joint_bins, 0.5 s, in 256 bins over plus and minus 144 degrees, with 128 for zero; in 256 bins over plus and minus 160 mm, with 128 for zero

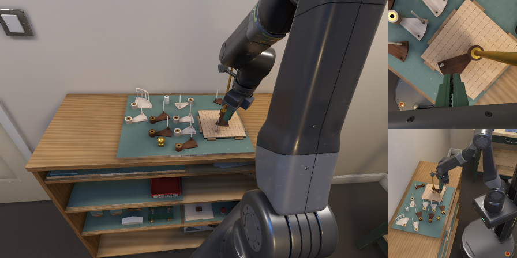R joints 37 26 105 13 41 128, 365 -269 958, 20 2 -98, 10 -99 0, 3. Torso joints 474. Base. Camera 75 242 1409, 48 -57 -67, -72 -69 7

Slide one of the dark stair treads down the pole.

128 131 129 129 125 127 0 128 128 128 128
